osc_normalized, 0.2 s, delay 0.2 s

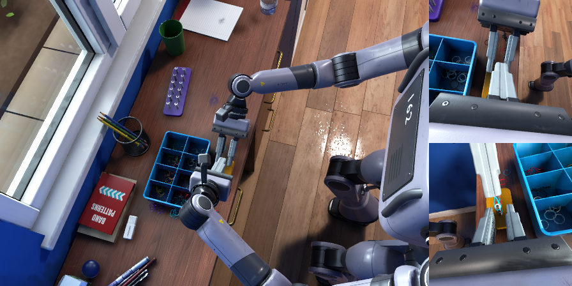R 507 29 778, 1 83 -55, 100 -1 0, 22. L 504 57 815, 0 -78 -62, -100 0 -1, 0. Camera 349 366 1730, 19 -36 -91, -95 -29 -8

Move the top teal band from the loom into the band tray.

[0.000, 0.000, 0.000, 0.000, 0.000, 0.000, 0.53, -0.003, 0.003, 0.022, 0.000, 0.000, 0.000, 0.99]
